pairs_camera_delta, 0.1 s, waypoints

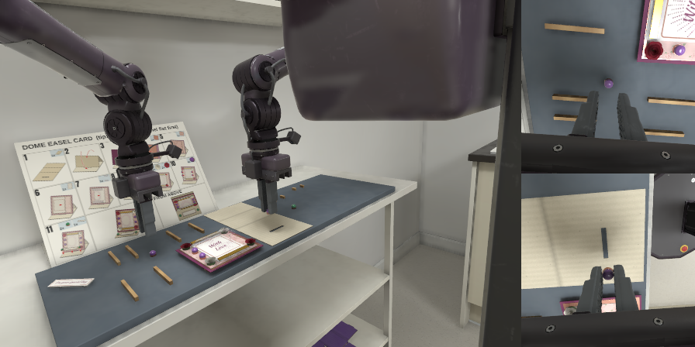R 19 75 701, 9 97 25, 66 13 -74, 12. L -232 111 641, 9 97 24, 65 13 -75, 21. Base. Camera 1221, -8 -97 -24

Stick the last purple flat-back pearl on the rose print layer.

R: position x=-66 y=+17 z=-45 rotation rx=-0.1 ry=-0.1 rz=+0.1 grip=-3 | L: rotation rx=-0.1 ry=+0.0 rz=+0.0 | base forward=+0 left=+0 turn_left=+0.0
